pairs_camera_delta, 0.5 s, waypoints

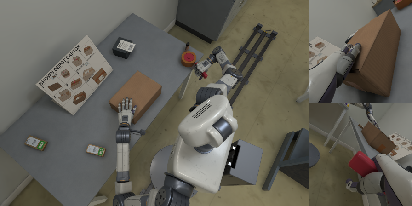R 313 -191 1455, -34 57 75, -74 32 -59, 0, tips 38 32 123, 19 33 76, 5 32 75, -8 27 72, -19 28 73. L -156 80 1228, -4 4 100, 1 100 -4, 31, tips 56 -104 74, 27 -146 93, 4 -154 101, -18 -145 97, -40 -123 85. Base. Camera 1227, 3 -40 -92

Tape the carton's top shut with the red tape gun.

R: position x=-3 y=-63 z=-59 rotation rx=-2.0 ry=+12.0 rz=+1.2 thumb thumb_x=+0 thumb_y=+0 thumb_z=+0 index index_x=+0 index_y=+0 index_z=-2 middle middle_x=+0 middle_y=+2 middle_z=-4 ring ring_x=-1 ring_y=+1 ring_z=-5 little little_x=+3 little_y=+0 little_z=-4 | L: position x=+0 y=+6 z=+8 rotation rx=-2.9 ry=+0.3 rz=+0.1 grip=-14 thumb thumb_x=+0 thumb_y=+0 thumb_z=+0 index index_x=+0 index_y=+1 index_z=+0 middle middle_x=+3 middle_y=+15 middle_z=+14 ring ring_x=+0 ring_y=+0 ring_z=+0 little little_x=+0 little_y=+0 little_z=+0 | base forward=+0 left=+0 turn_left=+0.0
